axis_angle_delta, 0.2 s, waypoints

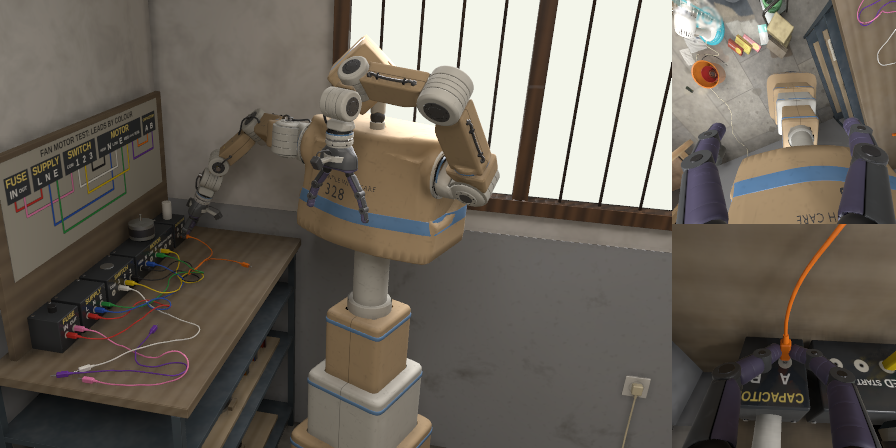R -25 -792 50, 18 -40 -90, 91 42 -1, 6, tips 0 -10 146, 0 12 146. L 275 69 452, 0 0 -100, 0 -100 0, 126, tips 0 75 146, 0 -74 147. Base. Camera 1382 856 981, -75 -54 -38, -59 81 3

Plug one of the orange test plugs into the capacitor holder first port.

right position: 0.4 -0.7 0.0; rotation: -0.65 -0.23 -0.72 0.4; gripper: 0.0; thumb: 0.0 1.7 -0.9; index: 0.0 -2.6 -1.4
left position: 0.0 0.1 0.0
base: 0.0 0.0 0.0
